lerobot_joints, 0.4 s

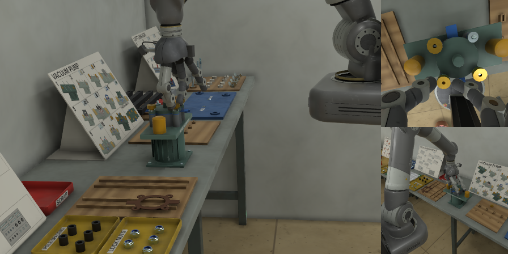R joints -27 20 -6 109 -14 60 97, 523 188 189, 0 0 -100, -4 -100 0, 26, tips 0 -26 176, 30 123 159, 0 24 179, -30 122 159. Torso joints 724. Base. Camera -160 1557 541, 41 -87 -27, -91 -41 -6
{"j1.pos": -27.3, "j2.pos": 19.8, "j3.pos": -5.8, "j4.pos": 109.0, "j5.pos": -13.9, "j6.pos": 59.9, "j7.pos": 96.5, "grip.pos": 17, "thumb_x.pos": 0.0, "thumb_y.pos": -26.0, "thumb_z.pos": 175.9, "index_x.pos": 30.3, "index_y.pos": 122.8, "index_z.pos": 158.7, "middle_x.pos": 0.0, "middle_y.pos": 23.7, "middle_z.pos": 178.6, "ring_x.pos": -30.3, "ring_y.pos": 122.2, "ring_z.pos": 158.8, "t1.pos": 723.6, "forward.pos": 0.0, "left.pos": 0.0, "turn_left.pos": 0.0}

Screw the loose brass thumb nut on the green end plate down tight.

{"j1.pos": -19.9, "j2.pos": 19.8, "j3.pos": 2.7, "j4.pos": 108.6, "j5.pos": -17.7, "j6.pos": 60.3, "j7.pos": 51.2, "grip.pos": 17, "thumb_x.pos": 0.0, "thumb_y.pos": -26.1, "thumb_z.pos": 175.7, "index_x.pos": 30.3, "index_y.pos": 123.3, "index_z.pos": 158.1, "middle_x.pos": 0.0, "middle_y.pos": 23.0, "middle_z.pos": 178.5, "ring_x.pos": -30.3, "ring_y.pos": 123.0, "ring_z.pos": 158.5, "t1.pos": 723.6, "forward.pos": 0.1, "left.pos": 0.0, "turn_left.pos": 0.0}
